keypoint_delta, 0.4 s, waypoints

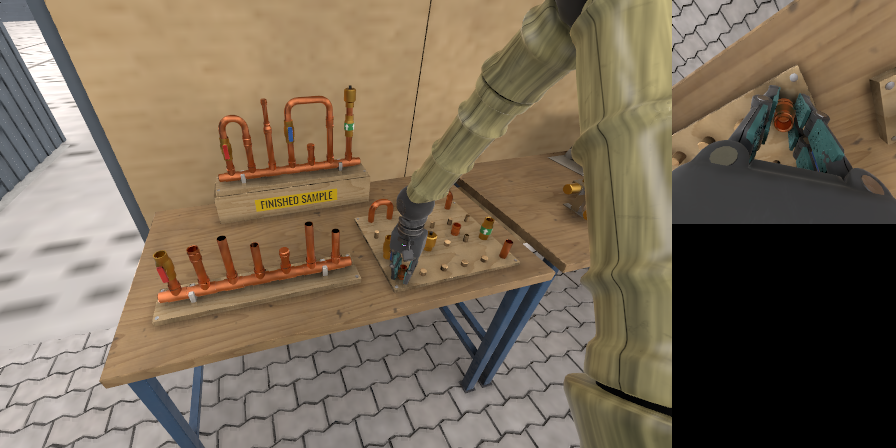R 186 626 609, 0 100 0, -87 0 49, 23. Base. Head -14 37. Camera 650, 0 60 80, 100 0 0

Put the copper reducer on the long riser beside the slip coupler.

R492456500481499510521499488 B500500500 E500500
